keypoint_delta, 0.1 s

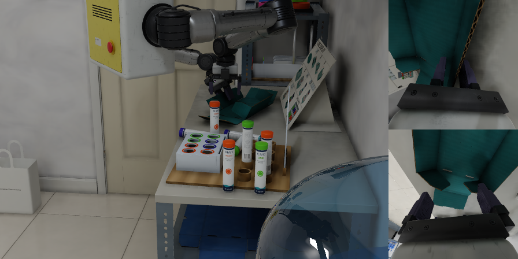R 117 560 2008, 0 100 0, 100 0 -9, 94. L 134 640 2169, 45 85 -28, -72 53 45, 30. Base. Camera 1528, 0 34 94, 100 0 0

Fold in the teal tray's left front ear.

L500499500521485487478517513 B500500500
